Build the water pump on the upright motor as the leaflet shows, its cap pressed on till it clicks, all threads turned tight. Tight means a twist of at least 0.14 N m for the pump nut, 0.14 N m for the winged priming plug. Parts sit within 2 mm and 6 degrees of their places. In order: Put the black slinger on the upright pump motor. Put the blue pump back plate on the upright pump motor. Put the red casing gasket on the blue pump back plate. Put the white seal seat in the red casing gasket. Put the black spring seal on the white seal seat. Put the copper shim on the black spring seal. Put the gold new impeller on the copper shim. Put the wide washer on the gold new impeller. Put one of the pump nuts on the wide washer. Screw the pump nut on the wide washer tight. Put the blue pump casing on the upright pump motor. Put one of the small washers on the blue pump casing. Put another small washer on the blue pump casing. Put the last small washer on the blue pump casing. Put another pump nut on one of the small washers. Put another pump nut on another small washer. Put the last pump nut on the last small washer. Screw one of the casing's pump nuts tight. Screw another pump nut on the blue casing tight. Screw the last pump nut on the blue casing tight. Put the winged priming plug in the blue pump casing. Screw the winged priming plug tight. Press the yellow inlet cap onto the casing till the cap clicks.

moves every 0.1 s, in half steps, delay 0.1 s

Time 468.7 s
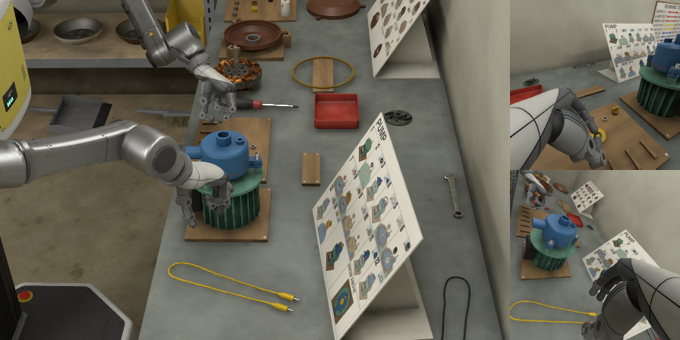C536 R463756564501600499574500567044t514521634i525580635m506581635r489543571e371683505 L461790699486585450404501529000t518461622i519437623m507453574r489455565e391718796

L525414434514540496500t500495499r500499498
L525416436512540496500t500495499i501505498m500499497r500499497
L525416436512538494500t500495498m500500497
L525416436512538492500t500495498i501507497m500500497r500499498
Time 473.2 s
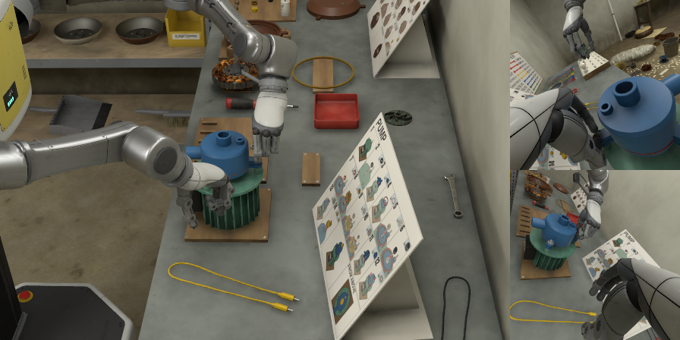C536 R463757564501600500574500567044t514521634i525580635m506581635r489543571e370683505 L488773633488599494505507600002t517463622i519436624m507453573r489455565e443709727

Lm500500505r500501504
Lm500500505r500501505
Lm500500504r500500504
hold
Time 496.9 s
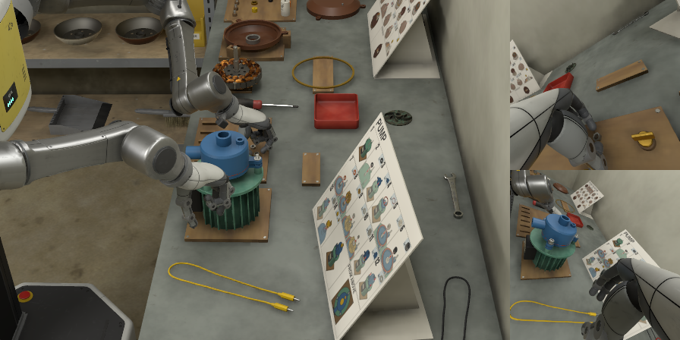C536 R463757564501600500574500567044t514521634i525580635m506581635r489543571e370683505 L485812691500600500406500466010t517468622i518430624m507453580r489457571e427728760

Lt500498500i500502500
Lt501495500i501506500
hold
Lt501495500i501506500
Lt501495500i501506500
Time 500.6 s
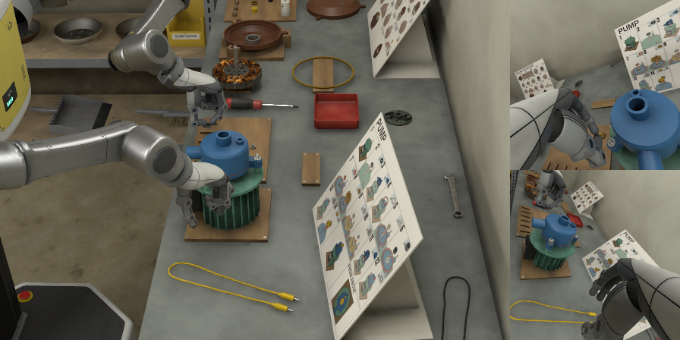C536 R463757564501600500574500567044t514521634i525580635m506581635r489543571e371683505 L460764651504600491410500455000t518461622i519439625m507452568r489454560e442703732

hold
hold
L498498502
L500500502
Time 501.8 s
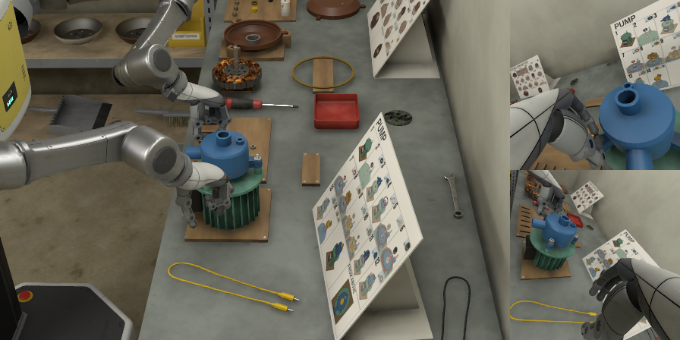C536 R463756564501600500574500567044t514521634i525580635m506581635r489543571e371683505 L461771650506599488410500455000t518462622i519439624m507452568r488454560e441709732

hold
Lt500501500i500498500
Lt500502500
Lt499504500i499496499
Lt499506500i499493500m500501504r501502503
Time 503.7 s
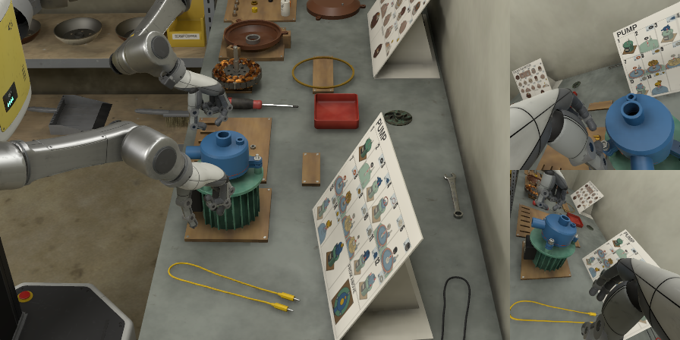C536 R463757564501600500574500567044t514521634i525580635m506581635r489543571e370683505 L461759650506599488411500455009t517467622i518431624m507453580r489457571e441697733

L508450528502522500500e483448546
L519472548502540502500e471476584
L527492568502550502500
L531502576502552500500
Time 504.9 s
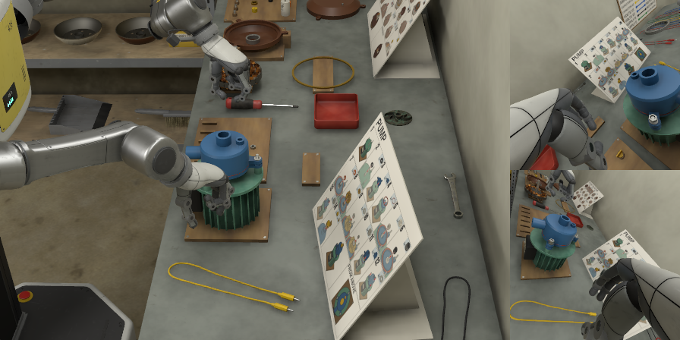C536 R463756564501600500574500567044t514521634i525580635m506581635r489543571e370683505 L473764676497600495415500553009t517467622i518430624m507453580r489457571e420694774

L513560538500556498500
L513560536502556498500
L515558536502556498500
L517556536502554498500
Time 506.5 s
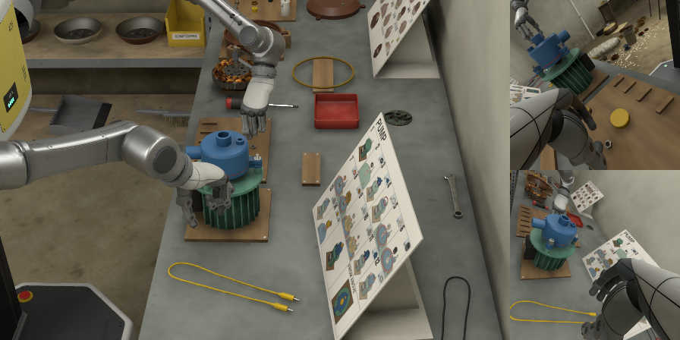C536 R463757564501600500574500567044t514521634i525580635m506581635r489543571e370683505 L483802700501600499527501596009t517467622i518430624m507453580r489457571e426716766

L498500502
L500510500
L500522500502498502500e508512484
L498532500e512516480
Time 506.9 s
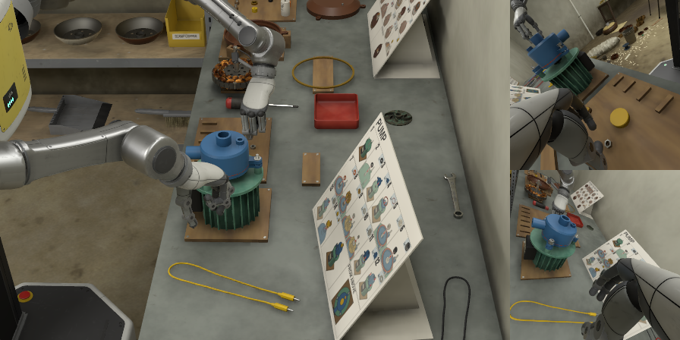C536 R463756564501600500574500567044t514521634i525580635m506581635r489543571e370683505 L483804699500600499526501596009t517467622i518430624m507453580r489457571e426717765

L498536500502498500500
L498532500
L498522502
L496512502
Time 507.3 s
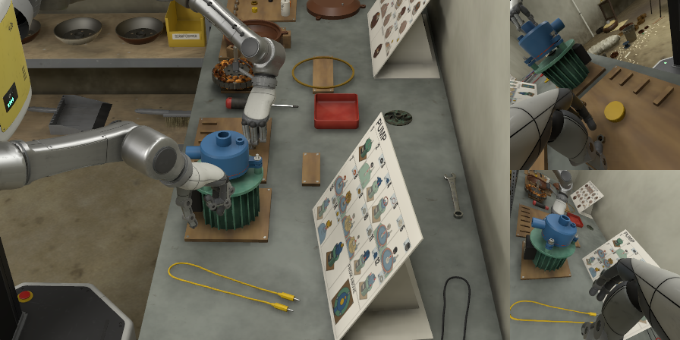C536 R463757564501600500574500567044t514521634i525580635m506581635r489543571e370683505 L484811699500600501525500597009t517467622i518430624m507453580r489457571e427720763

L498504500
hold
Lt500497500i500503500
Lt501495500i501505500
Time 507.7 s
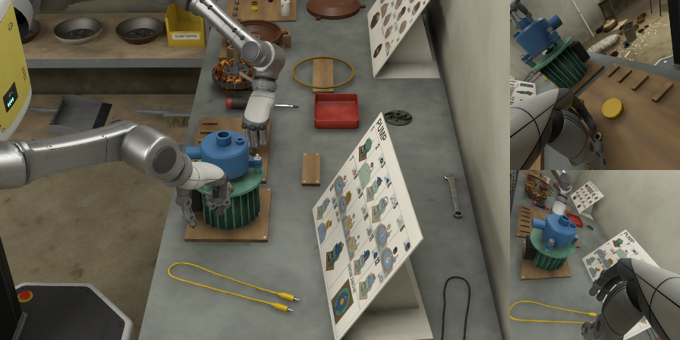C536 R463756564501600500574500567044t514521634i525580635m506581635r489543571e370683505 L483812699500600501525500597009t517467622i518430624m507453580r489457571e427721763

Lt501495500
Lt501495500i501505500
Lt501495500i500505500
Lt501495500i500505500
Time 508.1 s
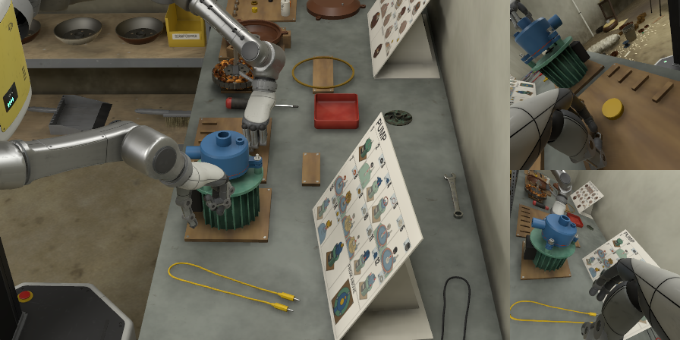C536 R463756564501600500574500567044t514521634i525580635m506581635r489543571e370683505 L483812699500600501525500597001t518461622i519436624m507453580r489457571e427721763

Lt500499499i500501499
Lt500496498i500504498m500500499r500500499
Lt501495498i501505497m500500496r500500497
Lt500495498
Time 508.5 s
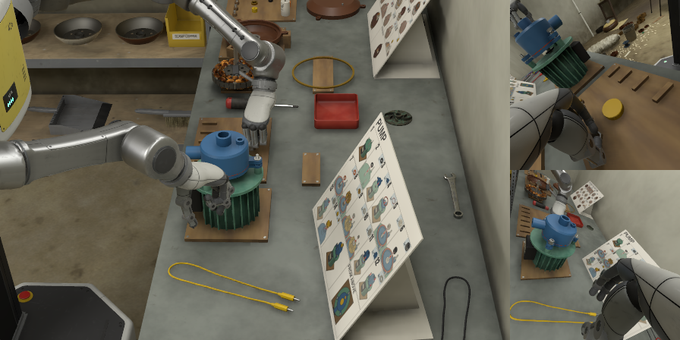C536 R463756564501600500574500567044t514521634i525580635m506581635r489543571e370683505 L483812699500600501525500597000t518460622i519438623m507453580r489457570e427721763

Lt500495498m500500496r500500497
Lt500494498m500500497r500500497
Lt500494498m500500497r500500497
Lt500494498m500500497r500500497
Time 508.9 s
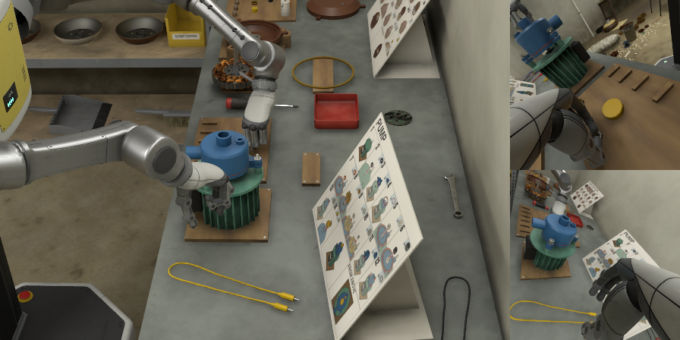C536 R463757564501600500574500567044t514521634i525580635m506581635r489543571e370683505 L483812699500600501525500597000t518460622i519438623m507453574r489457566e427721763

hold
L498496502t500494498m500500497r500499497
L498490502
L498484502t500494498m500500497r500499498
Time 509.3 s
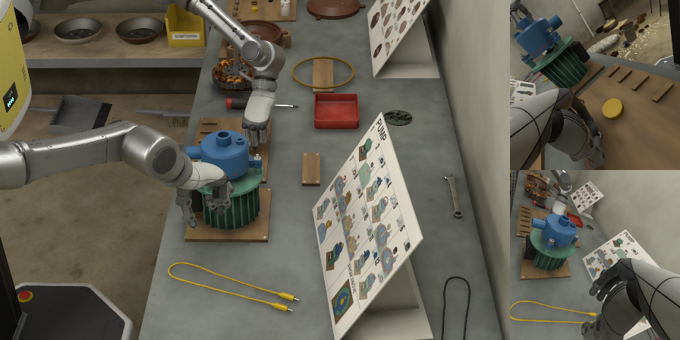C536 R463757564501600500574500567044t514521634i525580635m506581635r489543571e370683505 L483811700500600501525499597000t518460622i519438623m507453571r489456563e427721763

L498480500t500495498m500499498r500499499
L498474500t500497499i500502499m500499499r500498500
L498466500t500497499m500499502r500499501
L498458494t500497499m500500503r500500502
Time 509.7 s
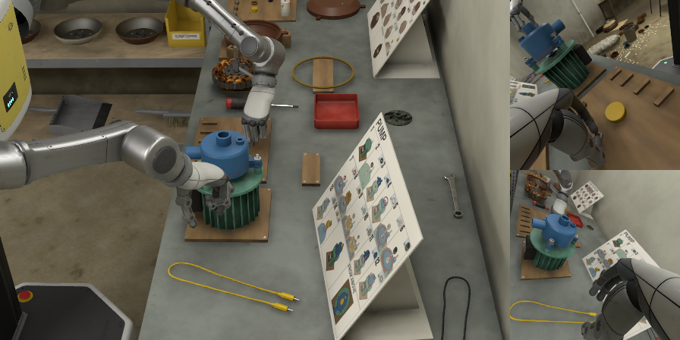C536 R463756564501600500574500567044t514521634i525580635m506581635r489543571e370683505 L483806699500600501525499597000t518460622i519437623m507452569r489454562e427718765

L498448482500498502500t500498499m500500503r500501502e506470496
L501436466500496502500e512462488
L503422450500496502500e518454480
L503412442500494504500
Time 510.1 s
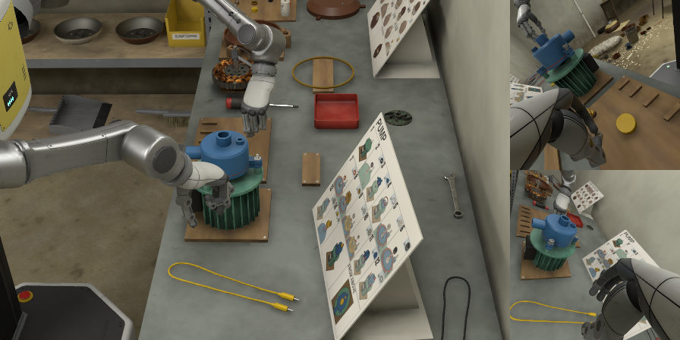C536 R463756564501600500574500567044t514521634i525580635m506581635r489543571e370683505 L484795694499600501523500597000t518460622i519437623m507452572r489455564e428709763

L501406438500494504500t500497499m500500501r500500501
L501406438500494502500
L503406438500494502500e519454466
L503408440500494504500e519454462
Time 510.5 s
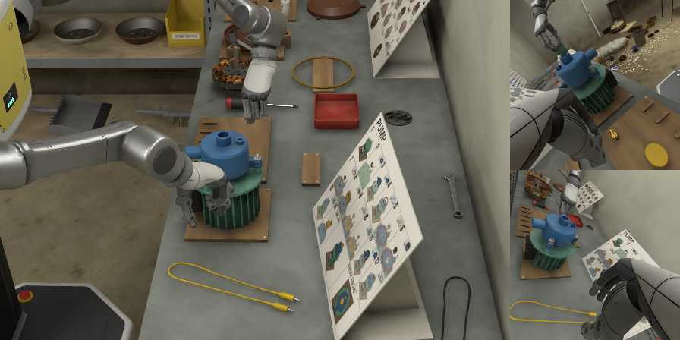C536 R463756564501600500574500567044t514521634i525580635m506581635r489543571e370683505 L485774679497600501518499598000t518459622i519437623m507452573r489455565e431699759

L503408438500496504500e519458458
L503412434500494504500e519460454
L503420426500494504500e521462444
L503438416500494504500
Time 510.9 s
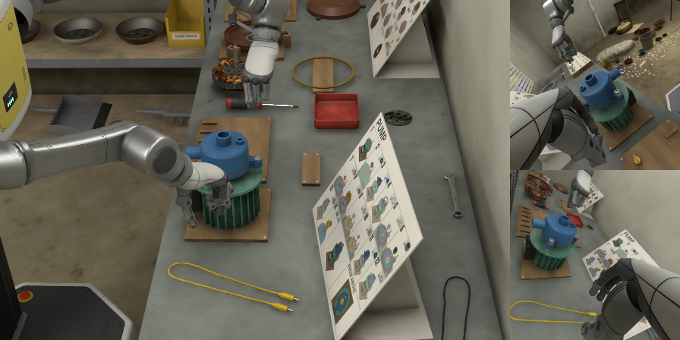C536 R463757564501600500574500567044t514521634i525580635m506581635r489543571e370683505 L486757667494600502515499599000t518459622i519437623m507452573r489455565e435689749

L504462404500494502500t499498499
L506482396498494502500e529496414
L506496392498494502500
L504518404500494502500t499497499i500504499
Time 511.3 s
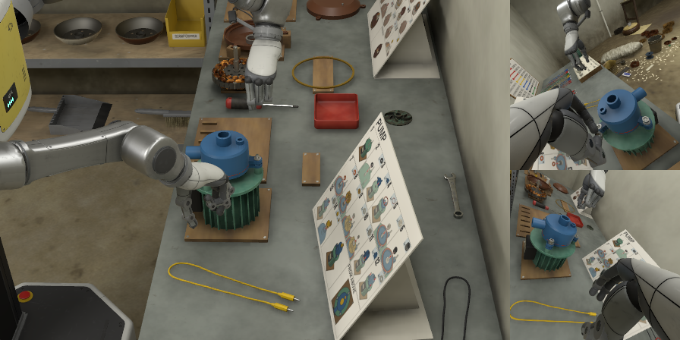C536 R463756564501600500574500567044t514521634i525580635m506581635r489543571e370683505 L487750646491600501511500599000t518460622i519437623m507452573r489455565e440687732

L501550430500494502500t499496499
L499566458498494500500t499496499i501505498m500500499r500500499
L500560486498496500500t499495498m500500498r500499498e506536478
L498540500t499495498i501506497m500500497r500499497
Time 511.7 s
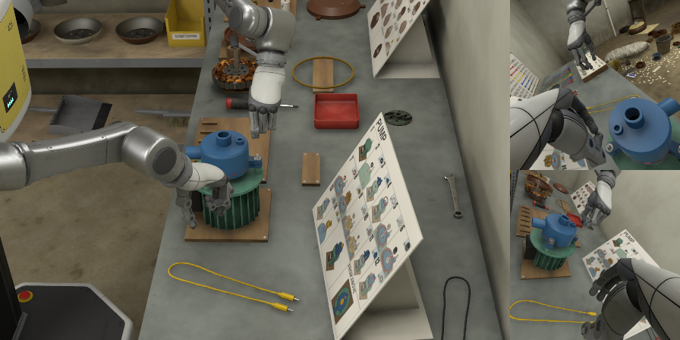C536 R463757564501600500574500567044t514521634i525580635m506581635r489543571e370683505 L488761632489599501507499600000t518459622i519437624m507452572r489455564e443694723

L498516504500498498500t499495498i501505497
Lt499497499i501503498
Lt499498499i501503499m500500501r500501501
Lt499498499m500500502r500501502
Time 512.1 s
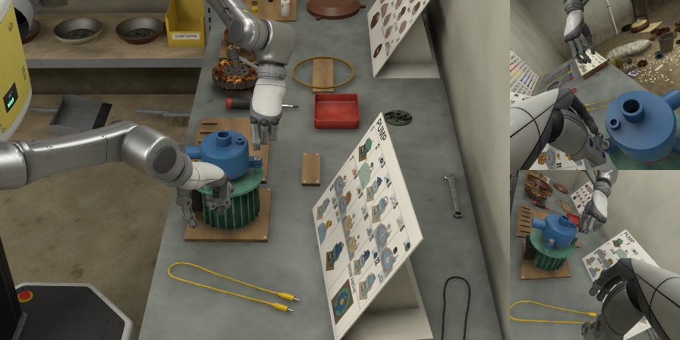C536 R463756564501600500574500567044t514521634i525580635m506581635r489543571e370683505 L488764632489599501506499600000t518460622i519437623m507452570r489454562e443695723

Lt499498499m500500503r500501503
Lt499497499
L498500504t499497499
Lt499497499m500500501
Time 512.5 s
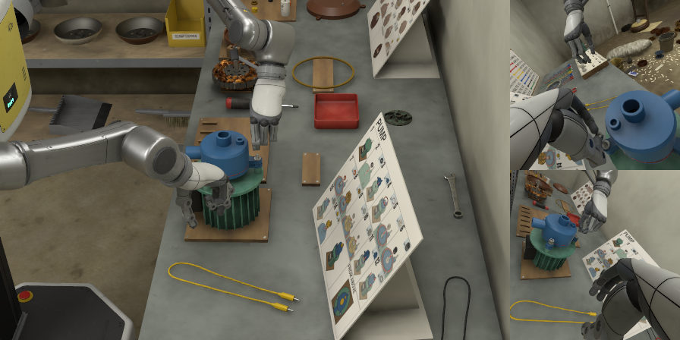C536 R463757564501600500574500567044t514521634i525580635m506581635r489543571e370683505 L488764632490599501506499600000t518460622i519438624m507452573r489455565e443695723

L496498504t499497499
Lt499497499
Lt499497499
Lt499497499
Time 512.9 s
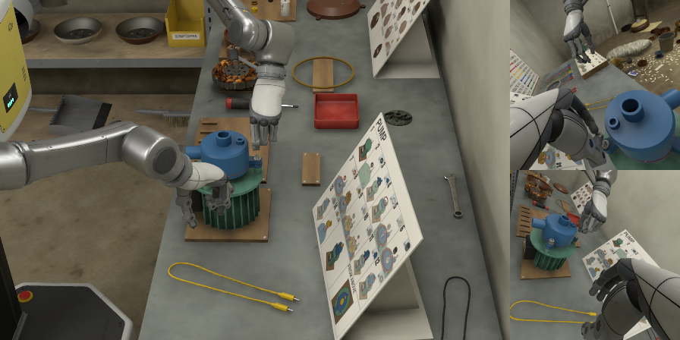C536 R463757564501600500574500567044t514521634i525580635m506581635r489543571e370683505 L488764633490599501506499600000t518460622i519438624m507452573r489455565e443695723

L500508504494500508500t499497499
L502518504490498514500t499497499
L504524504490498514500t499497499
L502522504494500508500t499497499
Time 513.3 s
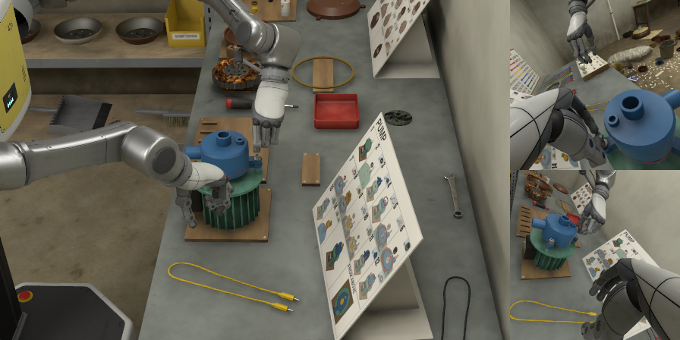C536 R463757564501600500574500567044t514521634i525580635m506581635r489543571e370683505 L489768633481598496505505600000t518460622i519438624m507452573r489455565e443701722

L498518502t499497499
L496514502t499498499i500502499
L496506502t500499500i500501500
L498502502t500501500i500499500
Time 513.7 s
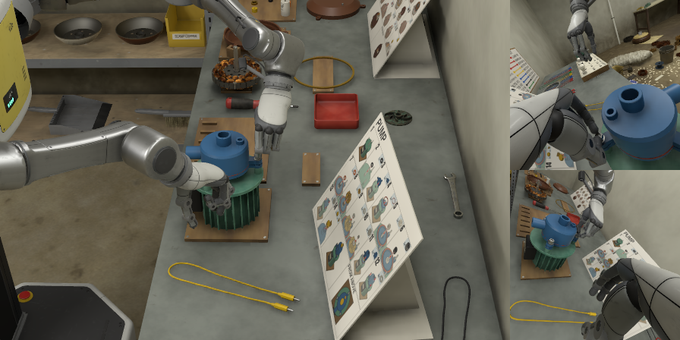C536 R463756564501600500574500567044t514521634i525580635m506581635r489543571e370683505 L488771633481598495505506600000t518460622i519438624m507452573r489455565e444704722

hold
Lt500501500i500498500
Lt500502500
Lt500503500i500496500
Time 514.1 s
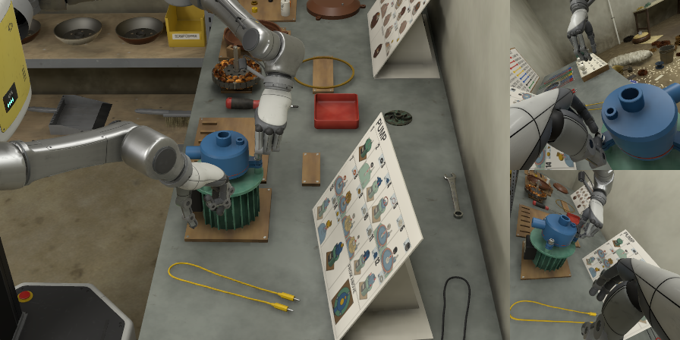C536 R463757564501600500574500567044t514521634i525580635m506581635r489543571e370683505 L489771633481598495505506600001t518462622i519436624m507452573r489455565e444704722

L496498502t499506500i499494500m500500502r500500502
Lm500500504r500501504
Li499498500m500500505r500501505
Lt500501500m500500504
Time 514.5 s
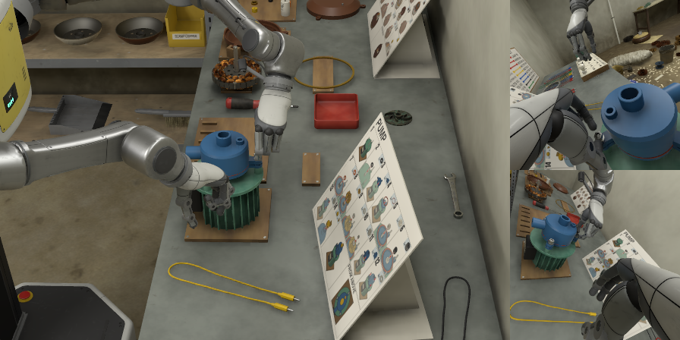C536 R463757564501600500574500567044t514521634i525580635m506581635r489543571e370683505 L488771633481598495505506600009t517467622i518431624m507453577r489456569e444704722

Li500501500r500500502
Lm500500502r500500501
Lr500500501
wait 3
L498486502
L498472502
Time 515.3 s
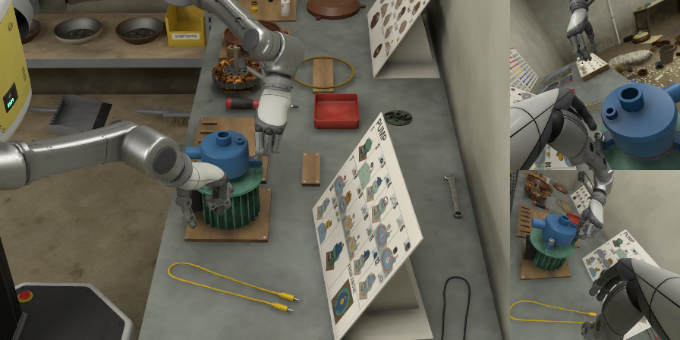C536 R463757564501600500574500567044t514521634i525580635m506581635r489543571e370683505 L489770633481598495505506600009t517467622i518431624m507453580r489456571e444704722

L496466502e502480494
L496468504
L498480504
hold
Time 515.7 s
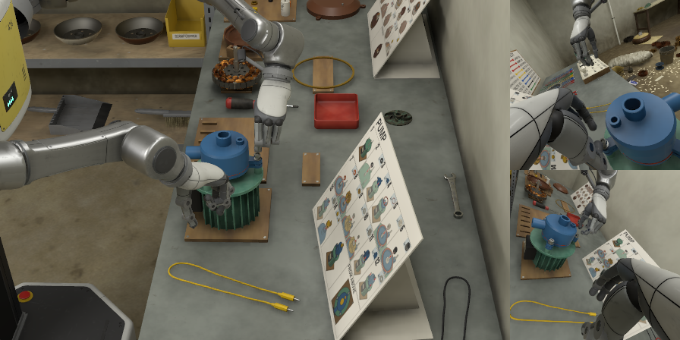C536 R463756564501600500574500567044t514521634i525580635m506581635r489543571e370683505 L488765633481598495505506600009t517467622i518431624m507453580r489456571e443699723

hold
hold
hold
L496496502
L496496500
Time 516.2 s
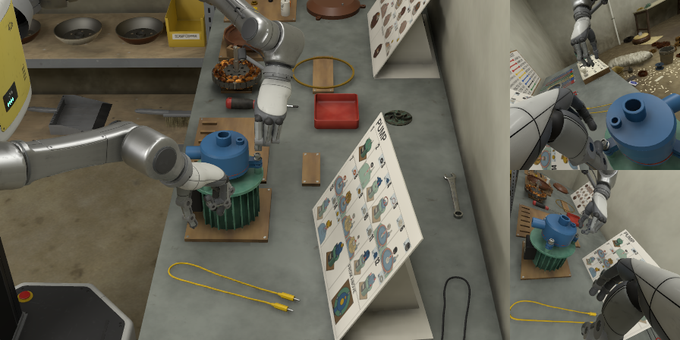C536 R463757564501600500574500567044t514521634i525580635m506581635r489543571e370683505 L488765633481598495505506600009t517467622i518431624m507453580r489456571e443700722

hold
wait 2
Lt500501501i499499502
Lt498508507i498489509
Lt495523512i497473512
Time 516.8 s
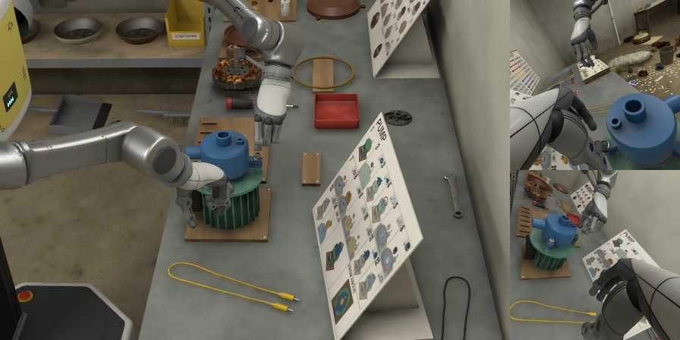C536 R463757564501600500574500567044t514521634i525580635m506581635r489543571e370683505 L488764632481598495505506600012t516469624i517428627m507453580r489456571e443699722

Lt493536510i498467509
Lt494533504i500473502
Li501484498
Lt499509498
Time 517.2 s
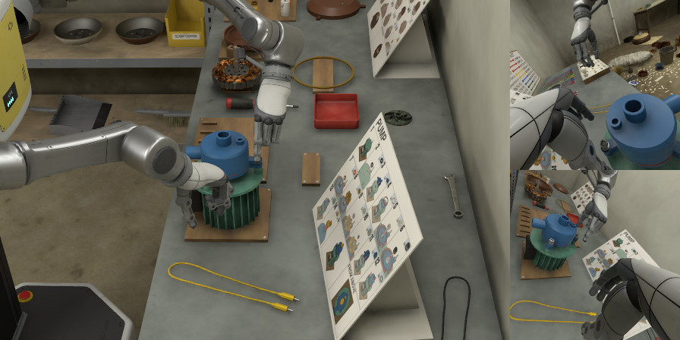C536 R463757564501600500574500567044t514521634i525580635m506581635r489543571e370683505 L488764632481598495505506600068t509506634i516391635m507453580r489456571e443699722

hold
hold
Rt500499500i500502500m500499500 Li500499500
Rt499493501i499510502m499489494
Rt497482502i495520502m499476478
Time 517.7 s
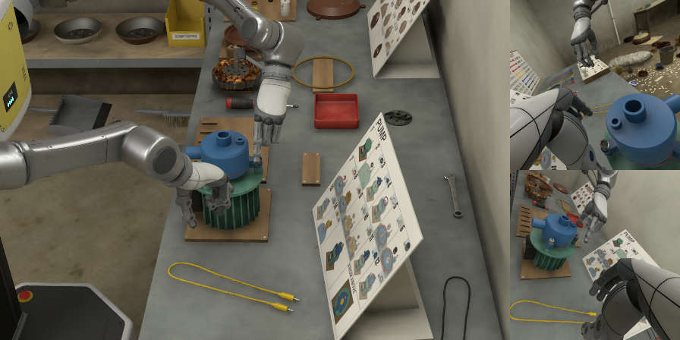C536 R463757564501600500574500567044t514520634i525582635m506580635r489543571e370683505 L488764632481598495505506600073t509510633i516388634m507453580r489456571e443699722

Rt496475500i493526499m500469458
Rt497477498i494521497m501479454
Ri495511497m501491473
Rm501499488
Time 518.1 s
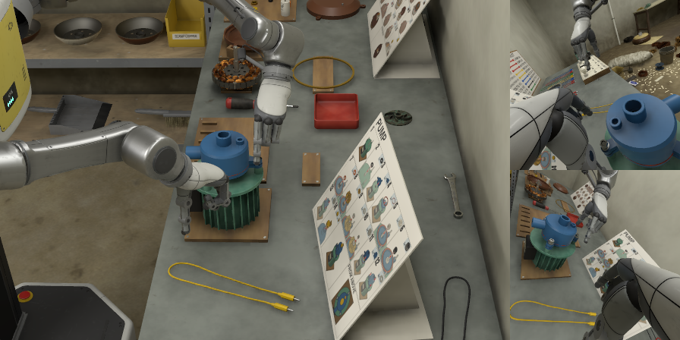C536 R463757564501600500574500567071t509492634i518611635m506547585r489543571e370683505 L488764632481598495505506600073t509510633i516388634m507453580r489456571e443699722

Rm500500496
Ri500501500
hold
R496498508500506500500t501504500i500492501 L496500502502502498500t501495500i500507501
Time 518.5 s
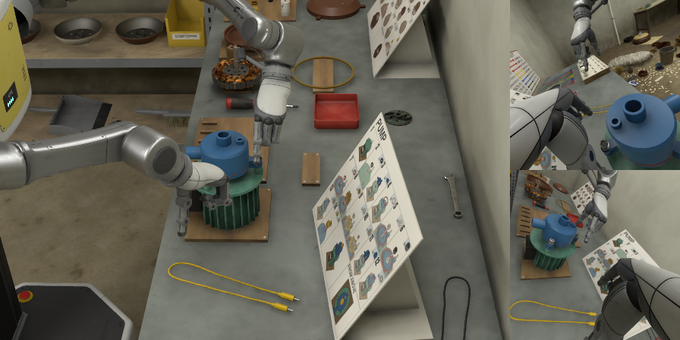C536 R463757564501600500574500567073t509490633i516613634m506547581r489543571e370683505 L488764632481598495505506600073t509510633i516388634m507453580r489456571e443699722

R494500522500520500500t501508500i500488501 L494502502504506496500t501492501i500510501
R491502538502536502500t502510500i500489500 L492502500506510492500t502490501i500512501
R487504556504552502500t502510500i500491500 L492504500506512490500t502490500i500510500
R485506566504562502500t502510500i500491500 L494502502504510490500t502490500i500511500
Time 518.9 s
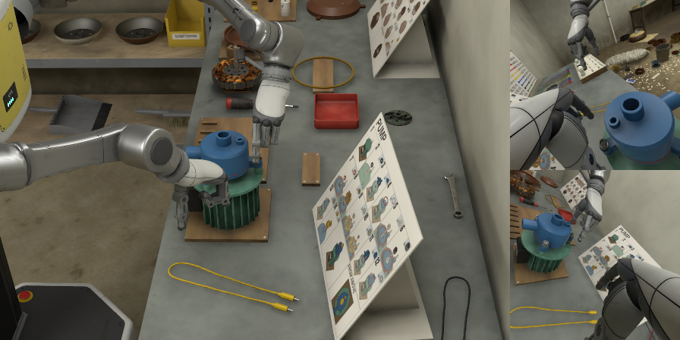C536 R462757569499600501585500552057t510500633i516600635m506547581r489543571e372685505 L488765632485599499510502599058t510501634i516400636m507453580r489456571e444699721

R483506570504566500500t502511500i500490500 L496500502502506496500t502490500i500511500
R485504570506566498500t502511500i500490500 Lt502490500i500511500
R485504568506566498500t502511500i500489500 Lt502490500i500510500
R485504568506566498500t502511500i500489500e591538545 Lt502490500i500511500
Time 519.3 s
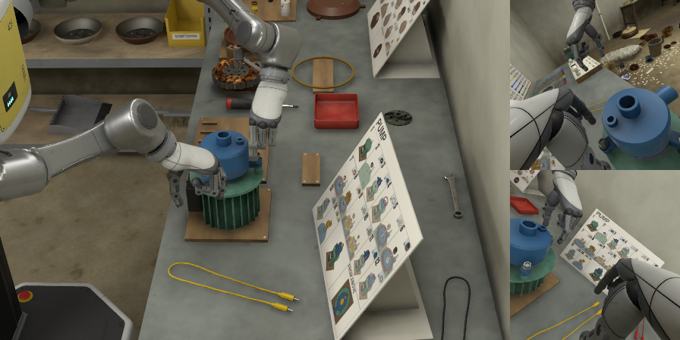C536 R459758583500600505600499507038t512513633i516587635m506547581r489543571e383694508 L488766632487599501514500599038t512488634i516414636m507453580r489456571e444699720

R483506568504566500500t501509501i500489500e603534558 Lt501491500i500511500
R483506568504566500500t501507501i500489500e607534568 Lt501492500i500511500
R485506570504566498500t501506500i500489500e611534582 Lt501493500i500506500
R485506562502566498500t501508500i500495500 Lt501492500i500506500
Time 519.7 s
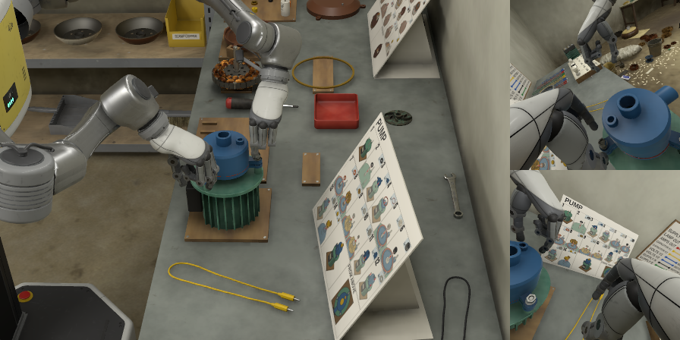C536 R456760597505599509591499460021t514524634i516574635m506547580r489543571e404701521 L488766632487599501514500599021t514477634i516427636m507453580r489456571e444699720

R487502548502562498500t500503500i500499500 L498498502500500498500i500502500
R491506540500550500500t500508498i501491497m500500498r500500499e567502575 Lt500497499i501507498m500500499r500500499e500504494
R495506540500532500500t500500499i500499500m500501500r500500501e553478567 Lt500501500i500502500m499500500r500500501
R501510544498516502500t500503500i499500500r500500501e545468559 L496496502t500498500
